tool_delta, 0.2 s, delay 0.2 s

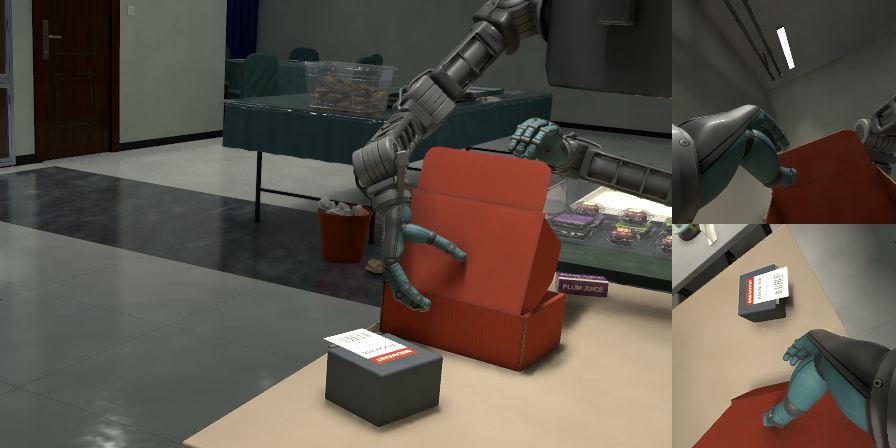R 190 386 1319, 83 49 -27, -56 71 -42, 82, tips 15 -2 124, 21 95 125, 4 95 126, -12 96 122. L 321 208 1461, -57 41 -71, 9 89 44, 36, tips 15 -21 125, 21 -72 126, 4 -72 125, -12 -72 121. Base. Camera 1312, 1 23 97, 100 -6 0

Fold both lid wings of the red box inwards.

R500500500500500500499t499501500i500500500m500500500r500500500 L515492525507498521501t500500500i500500500m500500500r500500500 B500500500
